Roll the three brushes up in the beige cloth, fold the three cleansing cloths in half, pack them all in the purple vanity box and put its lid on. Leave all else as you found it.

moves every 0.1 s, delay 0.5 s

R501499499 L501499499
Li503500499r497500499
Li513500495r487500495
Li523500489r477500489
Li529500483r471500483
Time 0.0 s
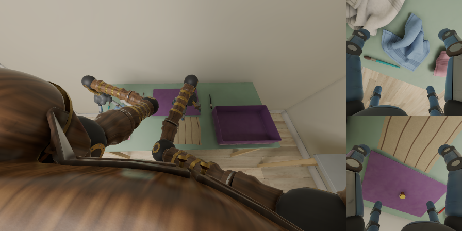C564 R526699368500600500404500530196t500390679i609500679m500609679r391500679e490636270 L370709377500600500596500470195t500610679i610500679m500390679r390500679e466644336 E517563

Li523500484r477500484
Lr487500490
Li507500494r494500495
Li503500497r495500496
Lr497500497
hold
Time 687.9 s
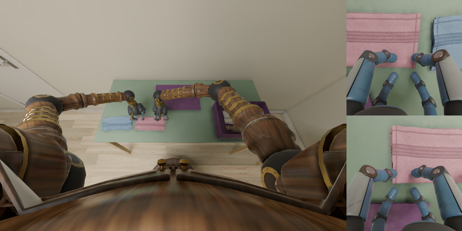C563 R474737371499600493430504571053t500464679i537500679m500536679r464500679e559615343 L422737371502600493429497429054t500537679i536500678m500463678r464500678e363606313 E500562

hold
R501500499 L501500499
R501501499 L501502499
R501503498 L501504498
R501505498 L501505498
R501506499 L501505498
R501506499 L500505499
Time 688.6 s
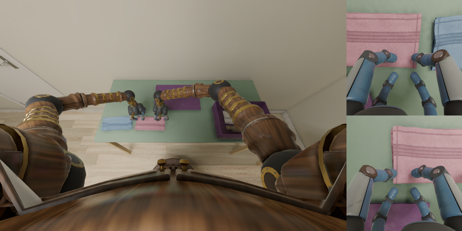C563 R474737371499600493430504571053t500464679i537500679m500536679r464500679e560615343 L423737371502600493429497429054t500537679i536500678m500463678r464500678e364606313 E500562

R501504499 L500504499
R501503498 L501503499
hold
hold
Rt500502500i498500500m500498500r502500500 Lt500498500i498500500m500502500r502500500
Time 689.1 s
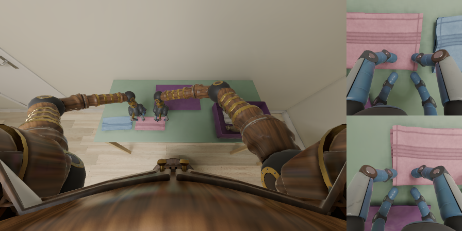C563 R474740370499600493430504571053t500464679i537500679m500536679r464500679e559616342 L423740371503600493429497429054t500537679i536500678m500463678r464500678e364608313 E500562

Rt500504499i493500498m500494498r507500498 Lt500496499i495500499m500505499r505500499
Rt500509496i485500494m500486494r514500494 Lt500490496i485500494m500514494r514500494
Rt500512495i481500492m500483493r518500492 Lt500484493i477500490m500522490r522500490
Rt500511495i484500492m500485493r515500493 Lt500485493i478500489m500521490r521500490
Rt500510496i486500493m500486494r514500494 Lt500489495i485500493m500515493r515500493
Rt500509497i489500495m500489495r511500495 L501499498t500493498i491500497m500509497r509500497
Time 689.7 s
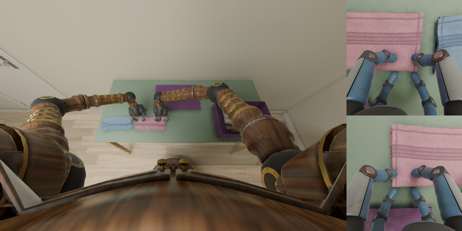C563 R474741370499600493430504571052t500464679i536500679m500536679r464500679e558617341 L423741371502600493429497429053t500536679i536500678m500464678r464500678e365609313 E500562

R501499499t500507497i490500496m500490496r509500496 Li495500498
Rt500505498i492500497m500492497r507500497 L501499499t500496499i496501499m499505499r504500499
Rt500505498i491500496m500491496r508499497 Lt500496499i495501498
Rt500506498i490501495r509499496 Li496501499r504501499
R501500499t500508497i489501494m501489494r511500495 Lt500494498i493500497m500508496r507501497
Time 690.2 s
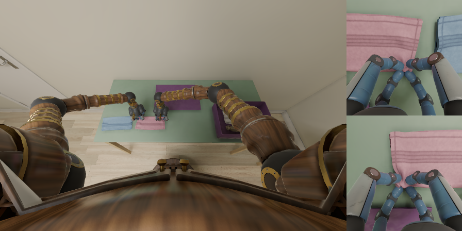C563 R474741370499600493430504571019t500479673i516500670m500517671r484500670e558617341 L423741371502600493429497429014t500519672i513500669m500486669r487500669e365609313 E500562

Rt500509496i487501493m501488493r512500493 Lt500491496i490500495m500511494r510501495
R500499499t500509495i486501492m501487492r513499492 Lt500490495i489501494m500512493r511501494
Rt500509495m501486492r513499493 L501500499m500512493r511501494
Ri486501492r514499493 Lt500490495i488501493m500513492r512501493
R501500499t500510495
Ri485501492m501486492r514499492 Lm499514492
